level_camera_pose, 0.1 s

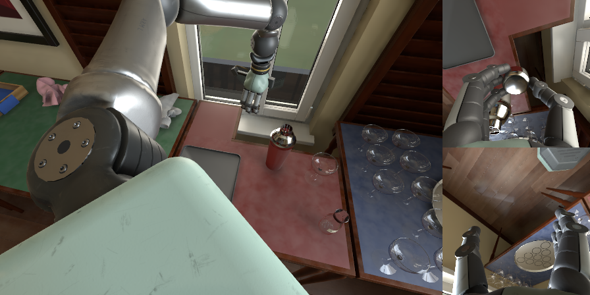R 624 400 -271, 0 100 0, -62 0 79, 126, tips 0 -75 145, 23 74 147, 0 74 147, -23 74 147. L 120 521 584, 0 100 0, 53 0 85, 41, tips 0 29 144, 23 -19 146, 0 -30 146, -23 -17 146. Base. Head 52 53. Camera 1483, 0 80 60, 100 0 0
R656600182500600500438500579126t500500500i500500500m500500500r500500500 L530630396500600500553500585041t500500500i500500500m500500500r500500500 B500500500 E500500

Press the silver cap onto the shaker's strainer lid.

L538622386499600500553501585027t500476492i500513496m500516496r500514495
